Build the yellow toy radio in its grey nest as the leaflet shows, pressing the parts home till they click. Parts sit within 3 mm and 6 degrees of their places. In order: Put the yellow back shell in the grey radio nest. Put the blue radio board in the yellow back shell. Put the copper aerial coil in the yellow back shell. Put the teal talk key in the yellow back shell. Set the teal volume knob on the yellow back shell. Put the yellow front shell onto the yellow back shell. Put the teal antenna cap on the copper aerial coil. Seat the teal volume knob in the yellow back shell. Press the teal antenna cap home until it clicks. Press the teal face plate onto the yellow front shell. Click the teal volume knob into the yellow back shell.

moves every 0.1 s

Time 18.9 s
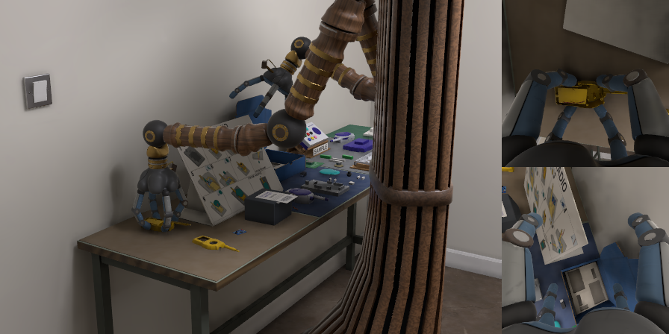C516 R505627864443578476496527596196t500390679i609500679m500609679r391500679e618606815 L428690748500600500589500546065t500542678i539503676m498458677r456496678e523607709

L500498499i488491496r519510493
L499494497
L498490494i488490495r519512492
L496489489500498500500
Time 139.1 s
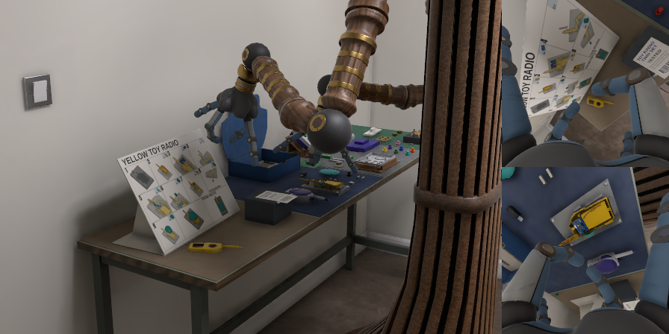C516 R553669833483599501468495405014t500483663i646500657m500517663r354500658e667608852 L478627751464592513568516572036t500528663i646500657m500472663r354500657e547595654

L505501489504489499500t500498500m500505500e502490484
L502500495t500497500m500505500e500496494
Lt500496500e498500499
Lt500495500
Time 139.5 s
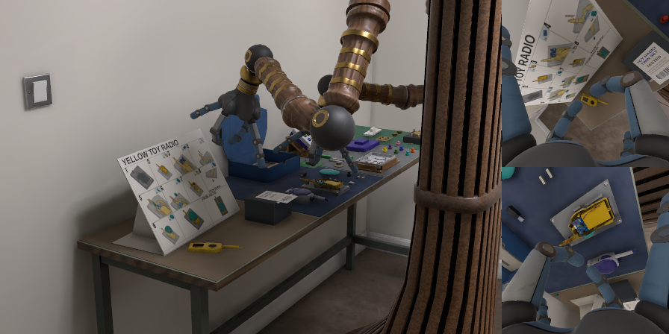C516 R553669833483599501468495405014t500483663i646500657m500517663r354500658e667608852 L478628748463592513560513579027t500525663i646500657m500479663r354500657e548593650

Lt500498499i500500501m500503498
Rt500503501i495500504m500500502r505500504 Lt500494496i496500504m500509494r504500504
Rt500514504i475501518m500502511r528501520 Lt500491494i493500506m500514491r507500506
Rt500532502i429503533m499513521r570502533 Lt500491494i492500506m500513491r508500506
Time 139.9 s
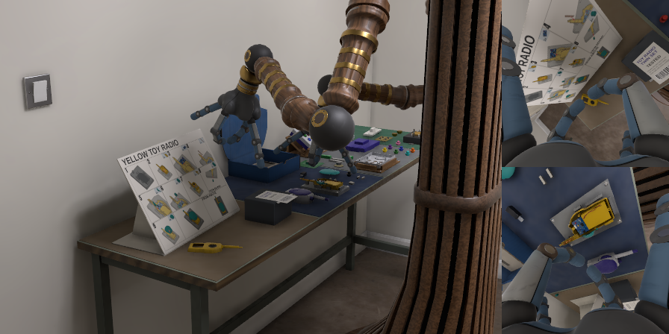C516 R553669833483599501468495405011t500488665i638501664m500518667r362500664e667608852 L478628748463592513560513579011t500518660i643500660m500487658r357500660e547593650

Rt500538496i404504528m499510520r595503527 Lt500494497i492500506m500508495r508500506
Rt500529492i414504513m499515514r585503512 Lt500496499i492500506m500503499r508500506
Rt500519489m500510507 Li492500505m500500501r508500505
Rt500506496m500500502 Li492500505r508500505
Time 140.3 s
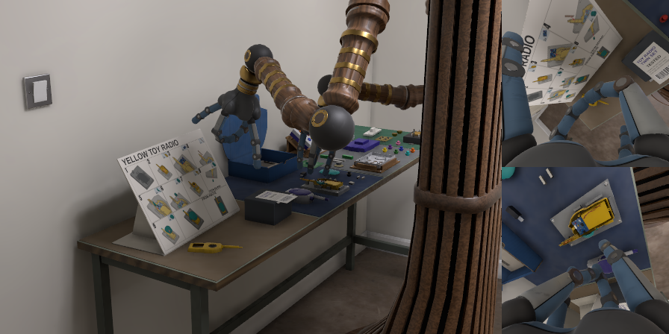C516 R553669833483599501468495405000t500527660i540505691m499537690r460503691e667608852 L478628748463592513561513579000t500511657i633500668m500494654r368500668e547593650

Rt500500501i493500498m500494499r508500498 Li492500505r508500505
Rt500495505i489498490m500488490r508499490 Li492500505m500500499r508500505
Rt500482513i494496470m501488471r506497471 Li491500505r509500505
Rt500477515i498495452m501497451r498497452 Li491500504r508500504
